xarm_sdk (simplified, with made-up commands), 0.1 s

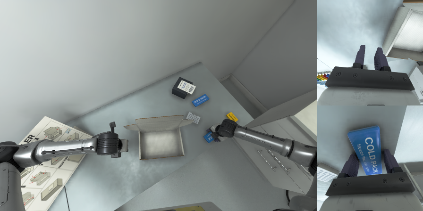R 317 -379 14, 0 1 -100, -89 -45 0, 66. L 283 180 153, 0 0 -100, -1 -100 0, 27. Base. Head -6 66. Camera 219 -6 790, 40 -4 -91, -11 -99 0
right.set_servo_cartesian([316.5, -379.2, 13.8, 179.9, 0.4, -63.0])
right.set_gripper_position(596)
left.set_servo_cartesian([283.4, 179.7, 153.1, -180.0, 0.1, -0.8])
left.set_gripper_position(244)
base.move(0.0, 0.0, 0.0)
head.move(-6.1, 66.1)

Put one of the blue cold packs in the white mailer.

right.set_servo_cartesian([316.7, -380.0, 14.0, 180.0, 0.2, -62.9])
right.set_gripper_position(551)
left.set_servo_cartesian([283.5, 179.3, 153.1, -180.0, 0.1, -0.8])
head.move(-5.9, 66.0)
